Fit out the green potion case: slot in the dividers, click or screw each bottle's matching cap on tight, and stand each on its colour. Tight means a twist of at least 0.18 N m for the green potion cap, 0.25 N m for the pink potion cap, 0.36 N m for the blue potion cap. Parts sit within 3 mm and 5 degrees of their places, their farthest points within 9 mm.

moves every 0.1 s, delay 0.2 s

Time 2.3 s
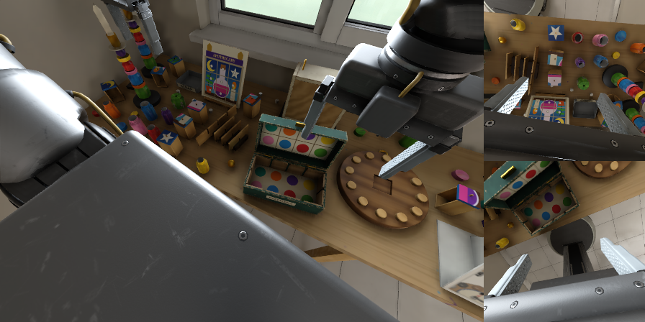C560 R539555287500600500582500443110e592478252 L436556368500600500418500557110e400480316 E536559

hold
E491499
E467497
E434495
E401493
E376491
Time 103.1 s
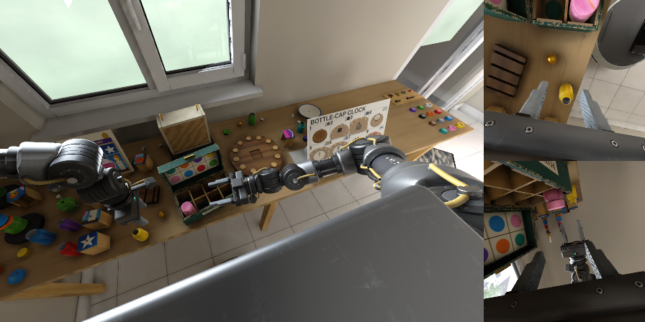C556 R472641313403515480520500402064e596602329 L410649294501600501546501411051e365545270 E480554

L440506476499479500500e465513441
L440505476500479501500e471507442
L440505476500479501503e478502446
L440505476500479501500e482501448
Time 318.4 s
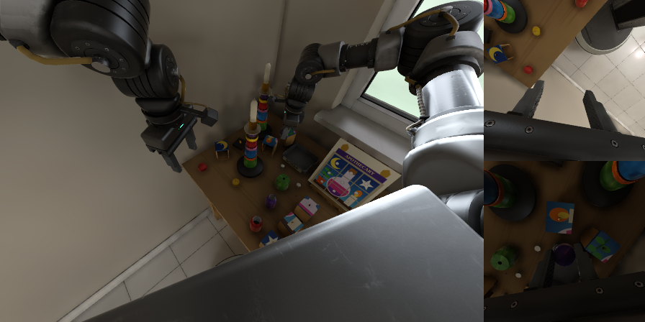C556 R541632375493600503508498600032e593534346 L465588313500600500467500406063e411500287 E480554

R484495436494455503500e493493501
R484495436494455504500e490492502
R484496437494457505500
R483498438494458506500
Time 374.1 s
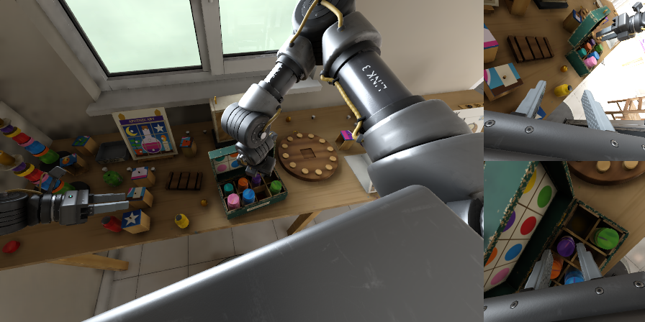C556 R514635334511596526591500459039e538529348 L412621297573557537567449446057e345561212 E480554

L432516487484491513500e499488501
L432515487484490513500e499488506
L431514486485489513500
L432514486485489513500
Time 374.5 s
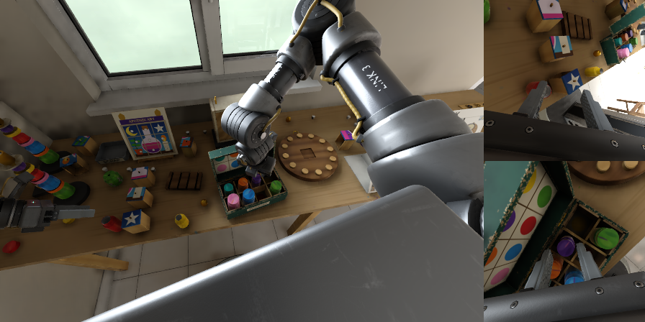C556 R514635334511596526591500459039e538529348 L385628291559575530580450467054e345556209 E480554

L432515485486489514500
L431515485487488514500
L431515485487488515500
L431515485488488515500
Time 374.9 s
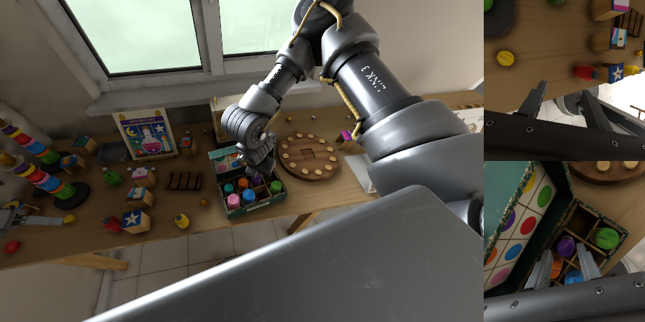C556 R514635334511596526591500459039e538530348 L354634283539590519592462493054e345554214 E480554

L431517485489487515500
L433518485490487515500
L440518486491488515500
L447517488492490514500
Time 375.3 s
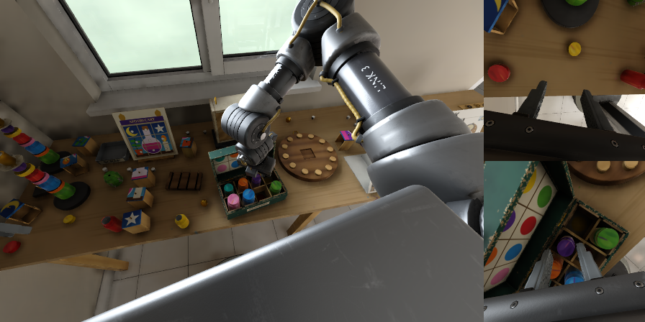C556 R514635334511596526591500459039e538530348 L330640277521597511597478512054e345554220 E480554

L460514491494492511500
L474510495496495507500
L487506498498498504500
L495502500
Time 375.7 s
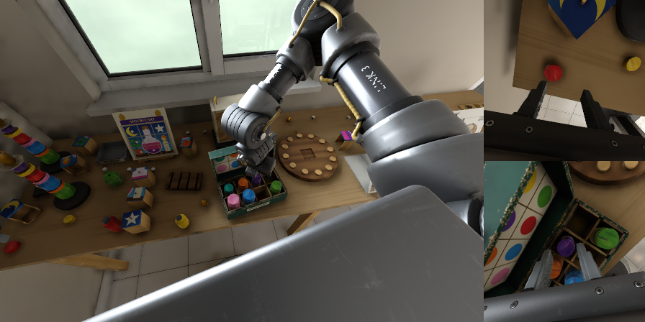C556 R514635333511596526591500459039e538530348 L308647271503600501596497529054e347557231 E480554

hold
hold
hold
hold
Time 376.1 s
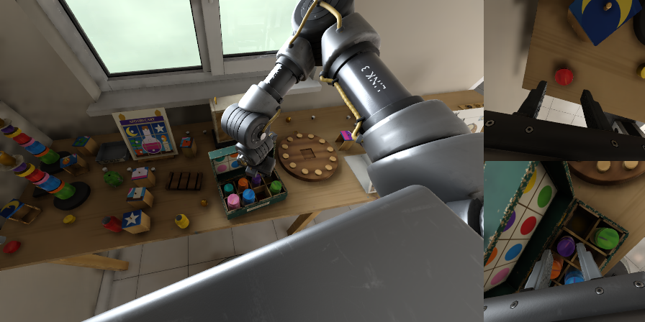C556 R514635334511596526591500459039e538530349 L306648271500600500595500530054e347558232 E480554

hold
L501500500
L501500501
hold
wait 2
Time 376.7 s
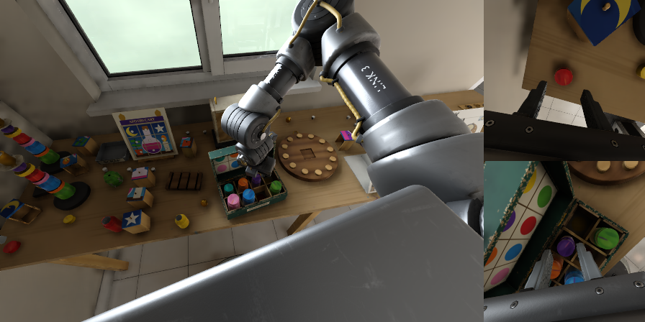C556 R514635334511596526591500459039e538530348 L306648271500600500595500530054e347558232 E480554

L500507499
L499514499
L499523500
L499527501501499501500
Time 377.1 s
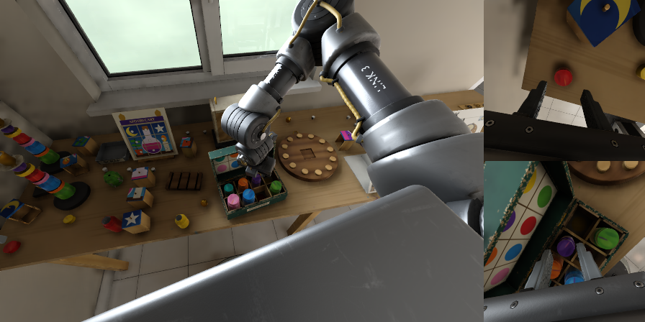C556 R514635334511596526591500459039e538530348 L306648271500600500595500530054e347558232 E480554

L499528500
L499524500
L500517500
L501511500e501504503
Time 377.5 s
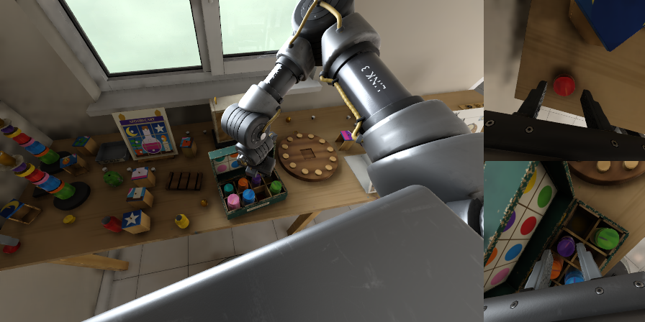C556 R514635333511596526591500459039e538530348 L305659271500600500595500531054e349564235 E480554

L500505500
hold
hold
L500500500500500500460
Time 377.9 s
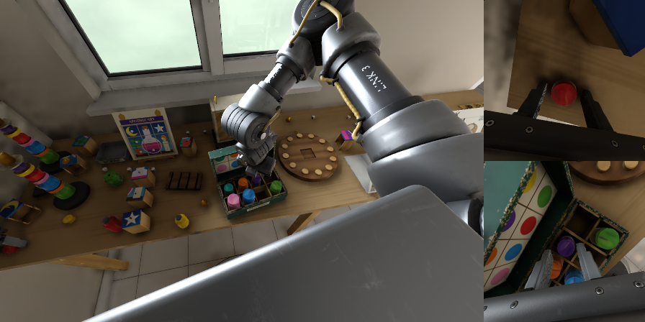C556 R514635333511596526591500459039e538529348 L305664271500600500595500530054e350567237 E480554

L500500500500500500460
L501500500500500500460
L500499500500500500463
L500499500
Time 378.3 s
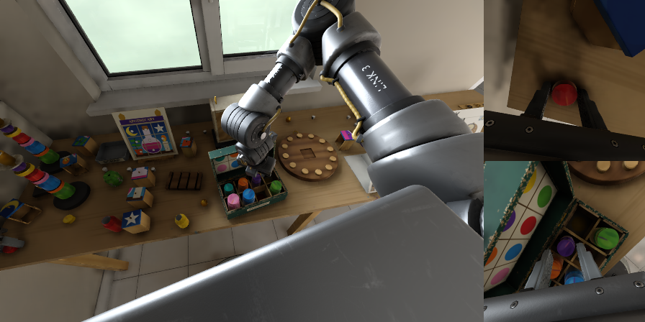C556 R514635334511596526591500459039e538529348 L305664271500600501595500530037e350567237 E480554

hold
hold
L500491500
L501480500
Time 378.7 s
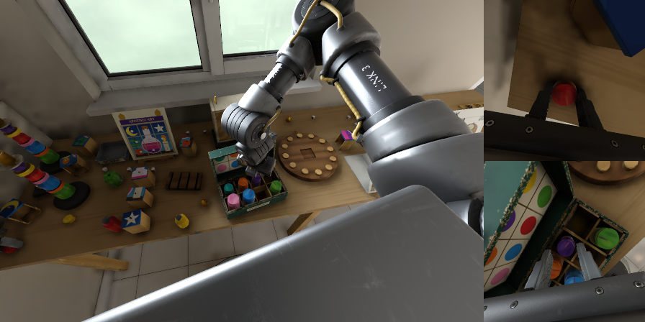C556 R514635334511596526591500459039e538529348 L305664271500600501595500530036e350567237 E480554

L502467500500501500500
L505459500500502500500
L516460503500508500500
L529467506499514500500
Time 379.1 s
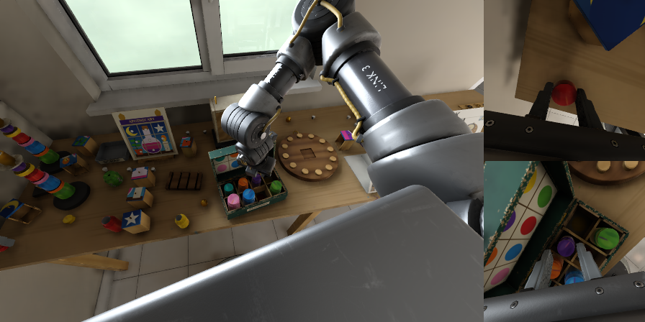C556 R514635334511596526591500459039e538529348 L306652271499600501596501529036e347559232 E480554

L545475509499521499500
L555481512499525499500
L561485513500527499500e498484490
Re500499500 L564486513500528499500e500484499
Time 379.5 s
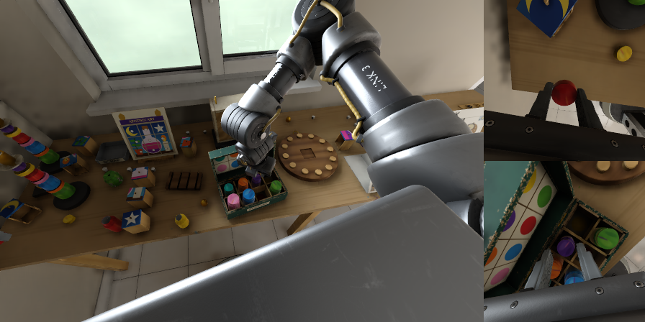C556 R514635334511596526591500459039e538529348 L319642274499600500600501508036e346553225 E480554

L565487513499528499500e501483507
L564488513499528499500e502487513
L563487513499528499500e504486519
L564486513500528499500e506483524
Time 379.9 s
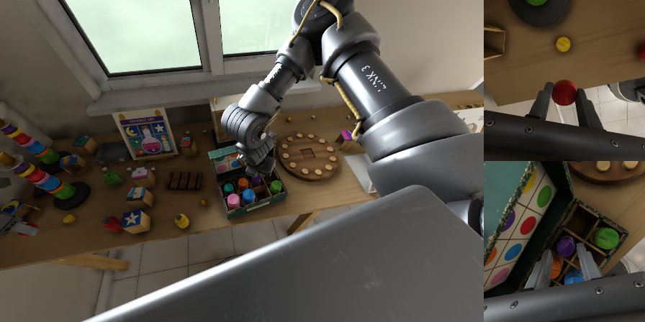C556 R514635334511596526591500459039e538529348 L347636281499600500594501465036e345545224 E480554

L564485513499528499500e508482530
L563486513499528499500e511486536
L558492512499525499500e511491535
L550496511500522499500e512494533
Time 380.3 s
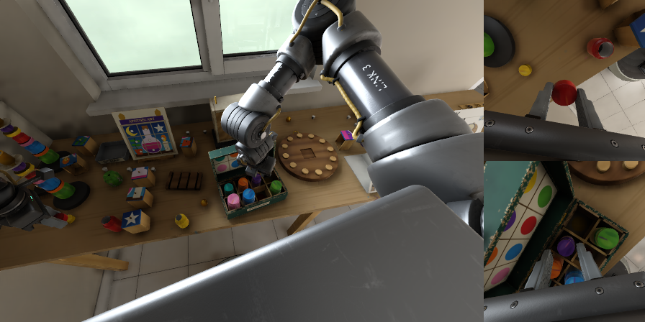C556 R514635334511596526591500459039e538529348 L372629286499600500573501432036e348539236 E480554

L537500508500516499500
L525501505500511499500
L512501502
hold
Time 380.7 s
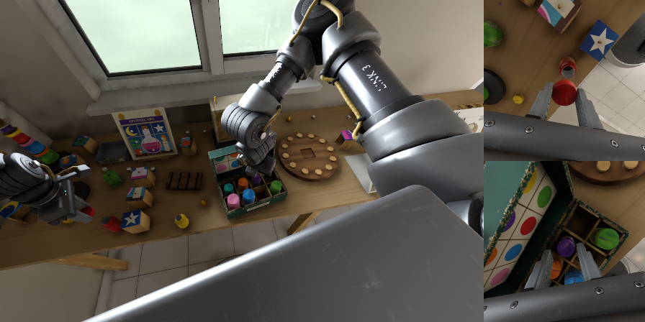C556 R514635333511596526591500459039e538529348 L387629290500600500556500417036e352537245 E480554

L501500500
hold
hold
L501508500502500496500
L501517500504500492500
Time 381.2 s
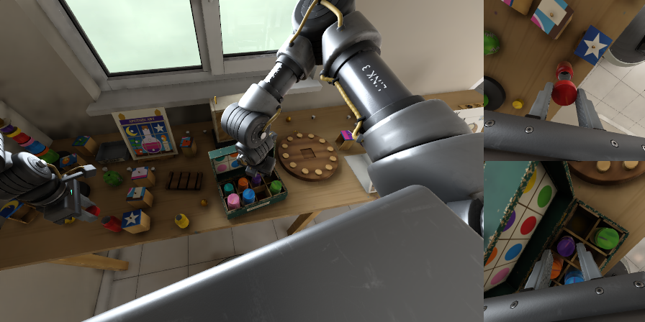C556 R514635334511596526591500459039e538529348 L389629290500600500554500416036e353537248 E480554

L500526499507500489500
L498528499508500489500
L497523498506500491500
L496516498504500494500
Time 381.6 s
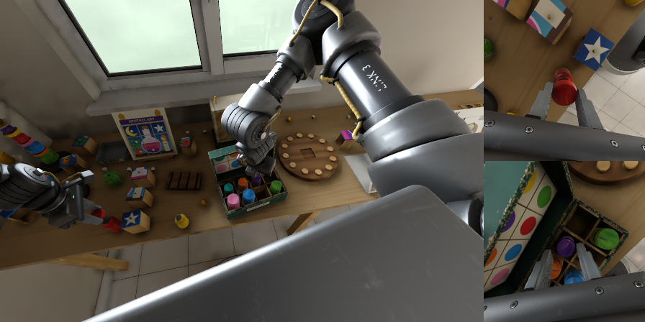C556 R514635333511596526591500459039e538529348 L389636290511599506554500416036e350543242 E480554

L498510498502500497500
L499507499
L500504500
L501503500
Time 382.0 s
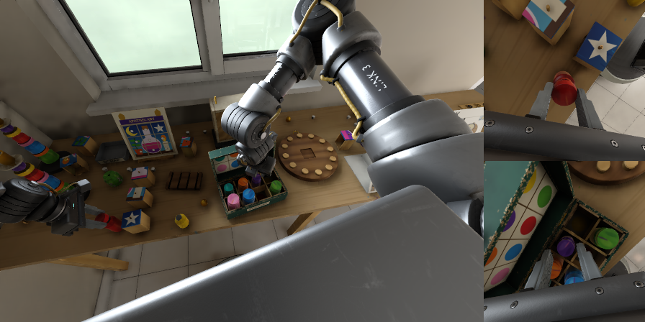C556 R514635334511596526591500459039e538529348 L388643290519598511554500416036e347549234 E480554

L502502501499500501500
L503501501499500502500
L503501502498500504500
L503501501496500506500
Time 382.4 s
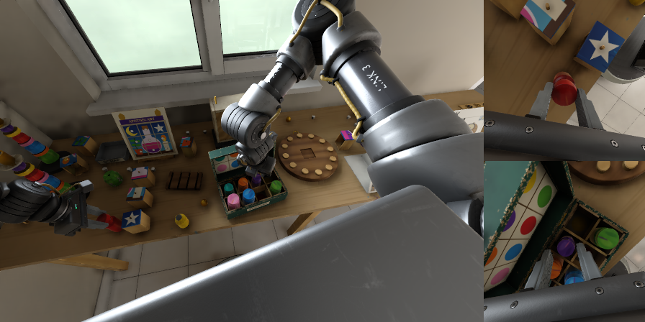C556 R514635334511596526591500459039e538529348 L389644290517598511554500416036e348550235 E480554

L502501501495500508500
L501501501494500510500e511492530
L500502500494500510500
L499502500495500508500
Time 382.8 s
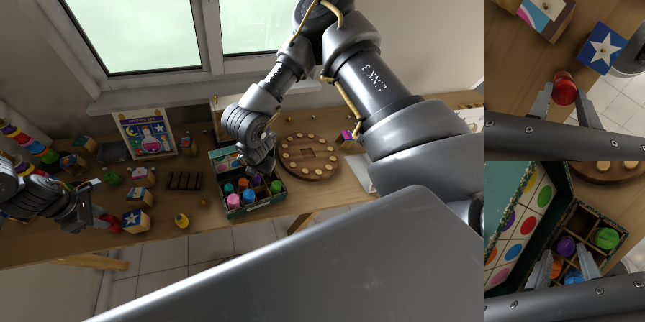C556 R514635334511596526591500459039e538529348 L389644290507600504554500416036e351548245 E480554

L499502499
L499502499
L499503498
L499504499
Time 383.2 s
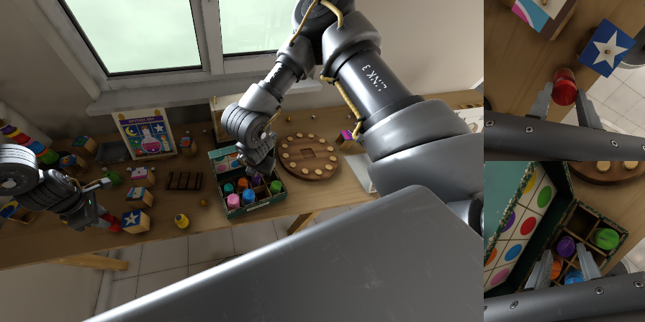C556 R514635333511596526591500459039e538529348 L389645290500600500554500416036e353547250 E480554

L500504500
L500503500
L501502500
hold
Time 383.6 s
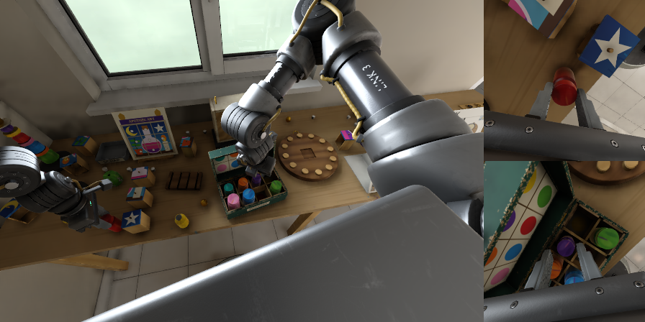C556 R514635334511596526591500459039e538529348 L389647290500600500554500416036e353548250 E480554

hold
hold
L500505500
L500509500
L500512500
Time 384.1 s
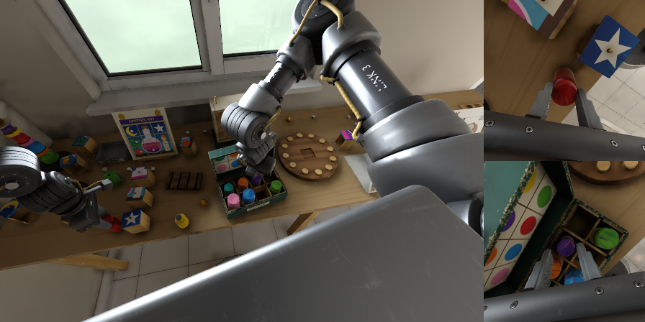C556 R514635334511596526591500459039e538529348 L389647290500600500554500416036e353549250 E480554

L500514500
hold
hold
L500513499
